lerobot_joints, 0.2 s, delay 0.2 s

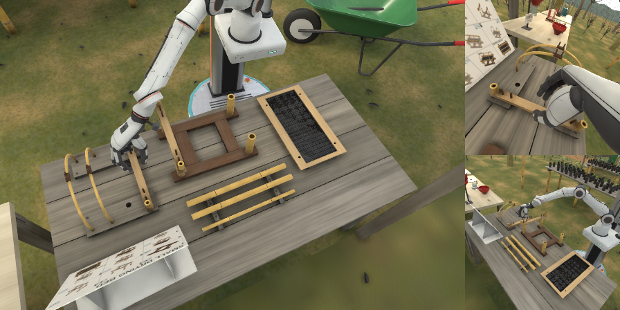R joints 51 55 67 -24 22 48, 605 -649 113, 31 5 -95, 12 -99 -1, 39, tips 22 36 177, 34 96 178, 9 97 178, -14 57 94, -31 56 84. Torso joints 504. Base. Camera 1233 -508 1189, -45 20 -87, 31 95 6
{"j1.pos": 51.1, "j2.pos": 55.4, "j3.pos": 66.9, "j4.pos": -23.6, "j5.pos": 21.7, "j6.pos": 48.1, "grip.pos": 28, "thumb_x.pos": 21.6, "thumb_y.pos": 36.4, "thumb_z.pos": 176.7, "index_x.pos": 33.7, "index_y.pos": 96.3, "index_z.pos": 178.5, "middle_x.pos": 9.4, "middle_y.pos": 96.5, "middle_z.pos": 178.3, "ring_x.pos": -13.7, "ring_y.pos": 57.2, "ring_z.pos": 93.8, "little_x.pos": -30.5, "little_y.pos": 55.9, "little_z.pos": 84.4, "t1.pos": 504.5, "forward.pos": 0.0, "left.pos": 0.0, "turn_left.pos": 0.0}

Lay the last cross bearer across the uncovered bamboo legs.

{"j1.pos": 51.2, "j2.pos": 58.1, "j3.pos": 65.7, "j4.pos": -26.1, "j5.pos": 19.1, "j6.pos": 52.1, "grip.pos": 29, "thumb_x.pos": 21.8, "thumb_y.pos": 35.8, "thumb_z.pos": 176.8, "index_x.pos": 33.6, "index_y.pos": 96.4, "index_z.pos": 178.5, "middle_x.pos": 9.4, "middle_y.pos": 96.6, "middle_z.pos": 178.2, "ring_x.pos": -13.7, "ring_y.pos": 57.2, "ring_z.pos": 93.9, "little_x.pos": -30.3, "little_y.pos": 55.9, "little_z.pos": 84.5, "t1.pos": 504.5, "forward.pos": 0.0, "left.pos": 0.0, "turn_left.pos": 0.0}
